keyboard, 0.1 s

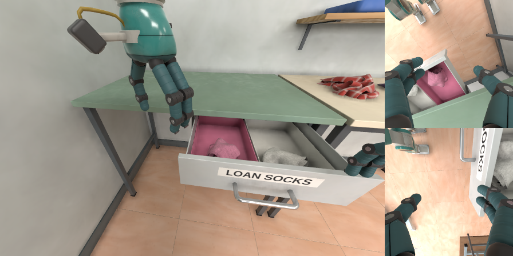R 296 196 86, 1 100 0, 15 0 99, 100, tips 0 -59 146, 12 58 146, -12 58 146. L -62 116 215, 1 100 0, -75 1 66, 89, tips 0 54 145, 12 -53 146, -12 -53 147. Base. Head 9 36. Camera 359, 0 58 81, 100 0 0

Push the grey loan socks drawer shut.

R> f4 s2 i1
